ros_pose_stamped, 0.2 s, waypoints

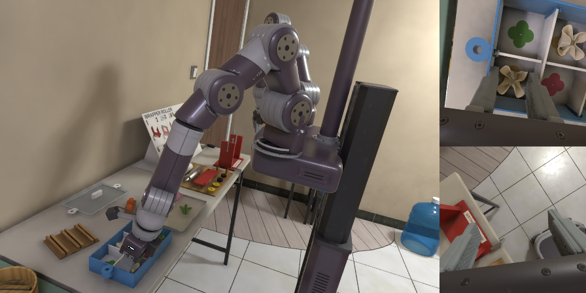R 207 -417 231, -16 -42 -89, -94 35 0, 94. L 330 432 33, 30 2 -95, 8 -100 1, 39. Base. Camera -31 905 575, 31 -89 -32, -92 -37 13
right_pose: {position: {x: 0.2072, y: -0.4170, z: 0.2311}, orientation: {x: 0.557, y: -0.798, z: 0.131, w: 0.191}}
right_gripper: {position: 0.0940}
left_pose: {position: {x: 0.3301, y: 0.4317, z: 0.0326}, orientation: {x: -0.987, y: -0.038, z: -0.154, w: 0.002}}
left_gripper: {position: 0.0392}
base: {forward: 0.0000, left: 0.0000, turn_left: 0.000}

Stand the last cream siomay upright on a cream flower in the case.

right_pose: {position: {x: 0.2072, y: -0.4168, z: 0.2312}, orientation: {x: 0.557, y: -0.798, z: 0.131, w: 0.191}}
left_pose: {position: {x: 0.3301, y: 0.4323, z: 0.0354}, orientation: {x: -0.987, y: -0.039, z: -0.154, w: 0.002}}
left_gripper: {position: 0.0396}
